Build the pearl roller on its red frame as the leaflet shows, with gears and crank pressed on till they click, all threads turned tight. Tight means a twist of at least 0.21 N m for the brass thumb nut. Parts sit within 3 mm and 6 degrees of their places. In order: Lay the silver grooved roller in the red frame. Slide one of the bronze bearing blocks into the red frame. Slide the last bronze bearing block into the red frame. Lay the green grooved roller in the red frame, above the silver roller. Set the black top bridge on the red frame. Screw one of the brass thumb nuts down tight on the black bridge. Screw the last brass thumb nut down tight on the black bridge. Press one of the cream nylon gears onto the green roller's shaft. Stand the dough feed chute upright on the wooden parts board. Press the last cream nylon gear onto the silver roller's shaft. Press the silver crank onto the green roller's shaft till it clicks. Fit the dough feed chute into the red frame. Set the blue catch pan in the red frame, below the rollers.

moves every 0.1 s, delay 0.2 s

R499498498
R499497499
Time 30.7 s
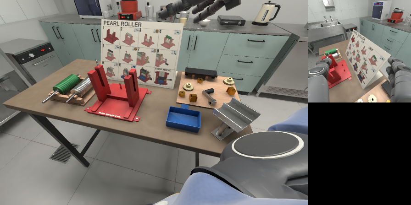C543 R527517371436550558571511570152t500408677i515590678m485590678e673529322 E470543

R499494499e498507508
R499489498e498502509
R499484498e498498509
R499481498e498495509
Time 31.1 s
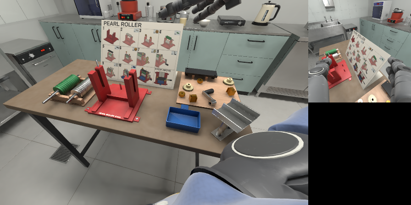C543 R527517371436550558571511570152t500408677i515590678m485590678e673529321 E470543

R499477499e498490507
R499473498e499485503
R499476498e500488503
R499479498e499492507
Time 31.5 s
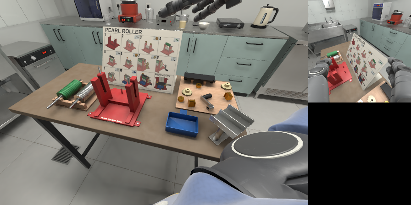C543 R527515371436550558571511570152t500408677i515590678m485590678e673527320 E470543

R499480499e498494510
R499480499e498493509
R499480498e498493509
R499478498e499492508
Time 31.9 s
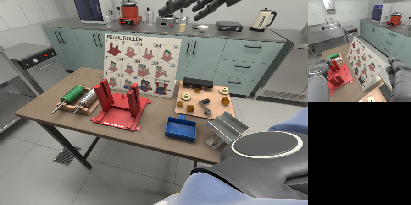C543 R527515371435550557571511570152t500408677i515590678m485590678e673527320 E470543

R499479498e498492509
R499476498e499490507
R499478498e498492508
R499481498e499494508
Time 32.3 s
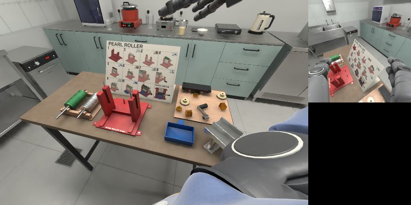C543 R526515371435550558571511570152t500408677i515590678m485590678e673527320 E470543

R499479499e499493508
R499478499e498492508
R499482498e499495508
R499480498e499494509
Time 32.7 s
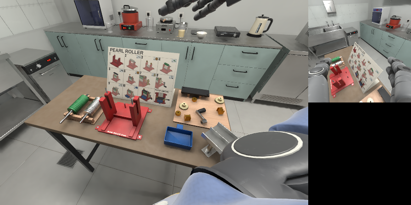C543 R526515371436550558571511570152t500408677i515590678m485590678e673527320 E470543

R499478498e498493510
R499480498e498494509
R499481498e499495508
R499480498e499494509
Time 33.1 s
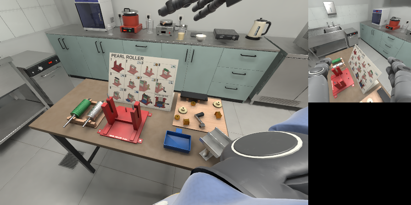C543 R526515371436550558571511570152t500408677i515590678m485590678e673527320 E470543

R499477498e498491509
R499477498e498492509
R499480498e499494508
R499480498e499494509
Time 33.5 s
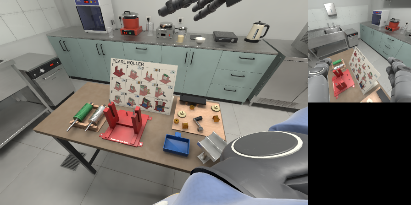C543 R526515371436550558571511570152t500408677i515590678m485590678e673527320 E470543

R499479498e498494511
R499482499e497497513
R499485499e497501514
R499489498e497505512
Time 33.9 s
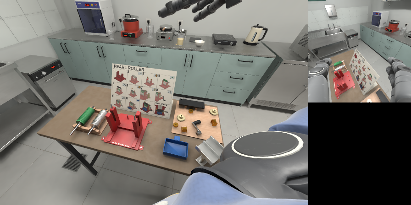C543 R526517371436550558571511570152t500408677i515590678m485590678e673528321 E470543

hold
hold
hold
hold
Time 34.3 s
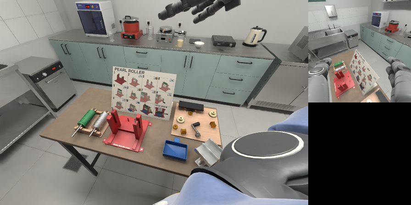C543 R526517371436550558571511570152t500408677i515590678m485590678e673529321 E470543

hold
B497504495
B490511486
B483520475
B476528465
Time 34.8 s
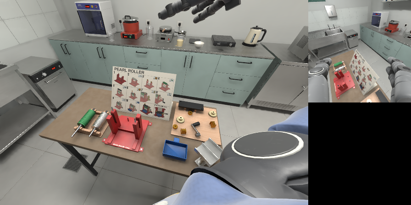C543 R526518370435551557571511570152t500408677i515590678m485590678e673529317 E470543

B470535456
B466541449
B463546444
B460550439
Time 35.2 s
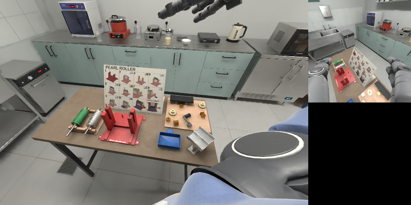C543 R526517369435550558571511570152t500408677i515590678m485590678e674528313 E470543

B459551437
B460550438
B461547441
B464544445
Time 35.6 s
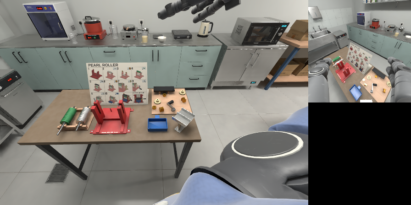C543 R526517370435550557571511570152t500408677i515590678m485590678e674529314 E470543

B468539452
B473532460
B480524469
B487516480
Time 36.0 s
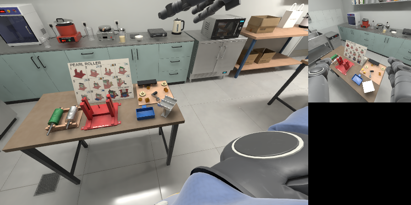C543 R527517371435550558571511570152t500408677i515590678m485590678e674530319 E470543

B493507491
hold
hold
hold
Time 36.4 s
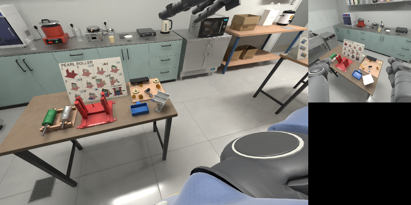C543 R527517371435550558571511570152t500408677i515590678m485590678e673531323 E470543

hold
hold
hold
hold
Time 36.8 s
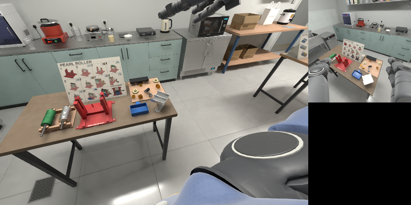C543 R526517371436550558571511570152t500408677i515590678m485590678e673529321 E470543

R499499499 E501500
E514498
E541495
E573491
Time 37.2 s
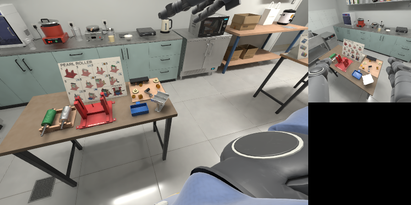C543 R527517370436550558571511570152t500408677i515590678m485590678e673529320 E470543

E597488
E602487
E586489
E555493
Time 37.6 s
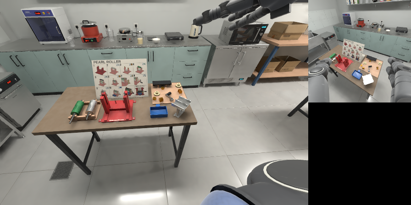C541 R570518356457550575589511544152t500408677i515590678m485590678e694530263 E488541

hold
hold
hold
hold
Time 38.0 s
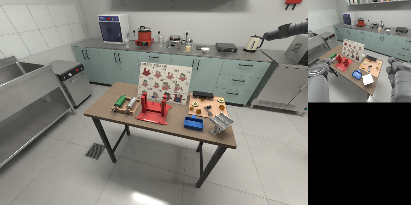C539 R599519336476550583597511522152t500408677i515590678m485590678e697531216 E502539

hold
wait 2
Re502510503
Re501507497
Re500505495
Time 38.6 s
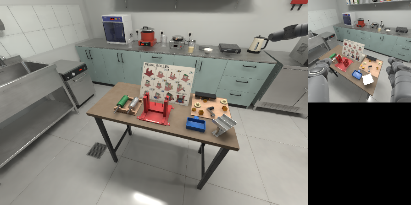C539 R600519335476550583597511521152t500408677i515590678m485590678e697530214 E502539

Re501507496
Re500506496
Re499504494
Re499504492
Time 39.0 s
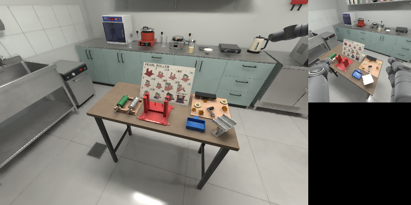C539 R600519335477550583597511521152t500408677i515590678m485590678e695527207 E502539

Re498503490
Re497501487
Re497501486
Re496500485
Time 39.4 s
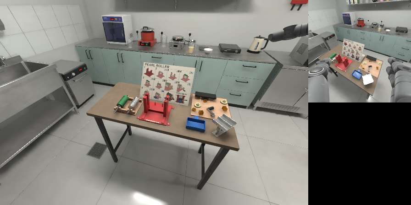C539 R600519335477551583597511521152t500408677i515590678m485590678e692522199 E502539

R498498500500500501500t500506500i500494500m500494500e497501487
R500500501498501505500t500512500i500488500m500488500e502510496
R501502504496503511500t500511500i500489500m500489500
R503505509493504519500t500509499i500490499m500490499
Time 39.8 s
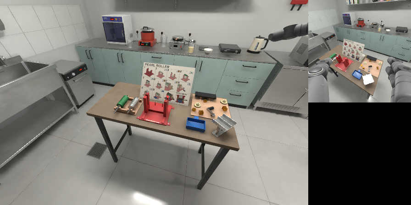C539 R600519335475551583597514520146t500414677i515584679m485584679e691519194 E502539

R503508513490505525500t500507499i500490499m500490499
R501509516488506527500t500506500i500489500m500489500
R498508518487506527500t500506500i500488500m500488500
R494507519486505526500t500507500i500488500m500488500
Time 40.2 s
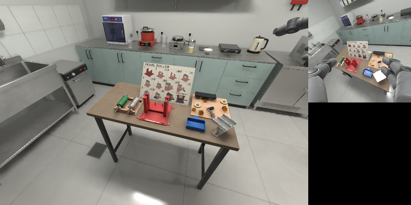C539 R601523340463552578587549509122t500425677i515570678m485570678e695532204 E502539

R491507520484505526500t500508500i500488500m500488500
R489508522483505526500t500508500i500488500m500488500
R486507524483505524500t500508500i500488500m500488500e506524538
R482506524482504522500t500509500i500488500m500488500
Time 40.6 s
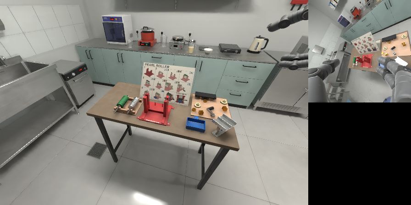C539 R598528349448551568560579486099t500434677i515555678m485555678e698541216 E502539

R479507524481503521500t500509500i500490500m500490500
R478506522482503518500t500510500i500495500m500495500e498524547
R477504520483503516500t500509500i500496500m500496500e497519544
R474504520482503514500t500511500i500498500m500498500e493514543
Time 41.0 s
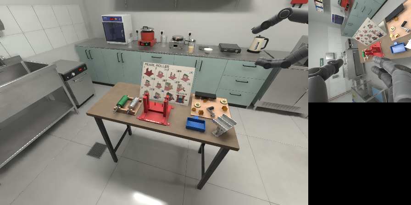C539 R590531359435550557531586460076t500445677i515543678m485543678e699556244 E502539

R470506521481503514500t500502500i500497500m500497500e491514547
R468506522480503514500t500510499i500490499m500490499
R464508523478503513500t500501500i500499500m500499500
R458507524477502512500t500511498i500494499m500494499
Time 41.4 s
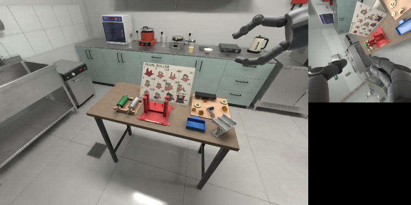C539 R578534369426550545511575435064t500453677i515539678m485539678e694563269 E502539

R453508523476502511500t500501500i500505500m500505500
R449508522474503510500e476502550
R444509521473503508500t500497501e475494547
R442510519474504506500e476486544
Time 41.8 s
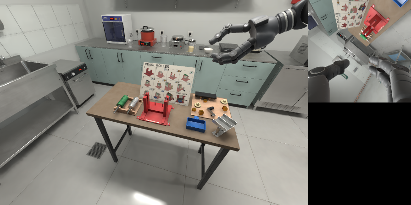C539 R558539379418550528497545411058t500459676i515539678m485539678e682568295 E502539

R440512518473504504500e475481541
R438513516473504502500e466488548
R435516515472505499500e458490553
R434520513473506497500e458487547
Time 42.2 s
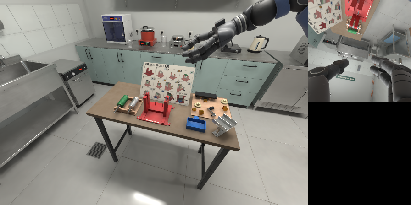C539 R531544387416554510490504401061t500457677i515541678m485541678e668561318 E502539

R435520510474507495500e458483543
R436524508474508492500e455477540
R437528507475509490500e453473536
R438531506476510487500e450471535
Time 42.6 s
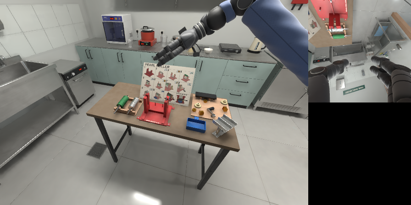C539 R503555391421561494479464409061t500457677i515541678m485541678e647553338 E502539

R441536506477512485500e444471533
R446539508479514483500e444468528
R452544508481516481500e441470525
R459546510484517480500e442468520
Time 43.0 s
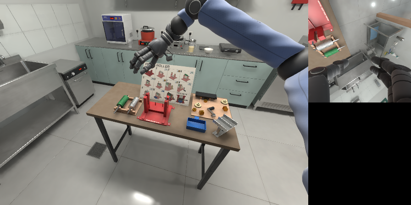C539 R478572394434573481454442433061t500457677i515541678m485541678e623539353 E502539

R466548513487518479500e441463515
R473549517489520478500e438468513
R480548521493521478500e437473510
R487549525496522478500e437476507
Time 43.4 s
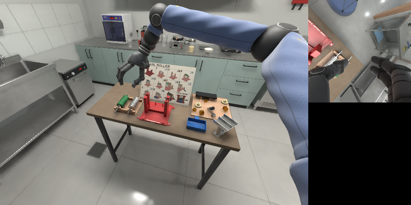C539 R463594400455586478422449463061t500457677i515541678m485541678e596524360 E502539

R492546530499523478500e437483505
R497544535502524479500e436487503
R501541537505524480500e437492501
R505535538507523482500e442497499
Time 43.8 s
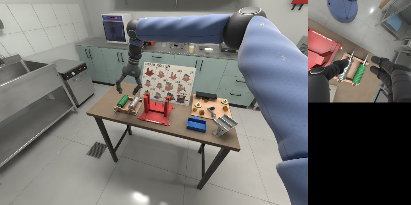C539 R460616414478596485403478496061t500457677i515541678m485541678e568516362 E502539

R506527535508520485500e448498497
R505517525507513490500e463502498
R502508514505507494500e479505499
R502503506503503497500e490505500
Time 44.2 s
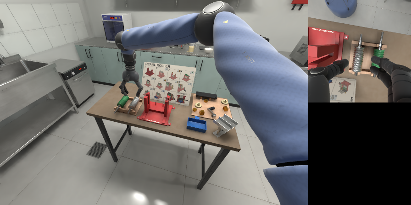C539 R463628429498600497403498523061t500457677i515541678m485541678e547514361 E502539

R501500502502501499500e495503500
hold
hold
hold
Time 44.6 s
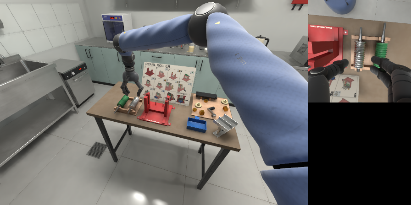C539 R463629431500600500404500526061t500457677i515541678m485541678e545514361 E502539

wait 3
R499498498
R499498497
hold
hold
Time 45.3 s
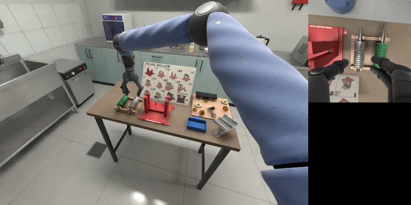C539 R463629431500600500403500526061t500457677i515541678m485541678e545514361 E502539

R499506497
R500514495
R500518495
R500517496
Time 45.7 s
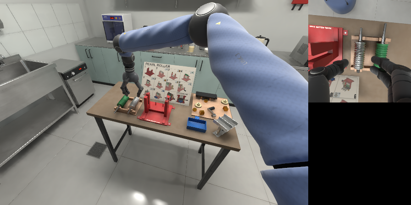C539 R463632430500600500403500526061t500457677i515541678m485541678e546516362 E502539

R499517496
R499517497
R500521498
R500524498e496517504
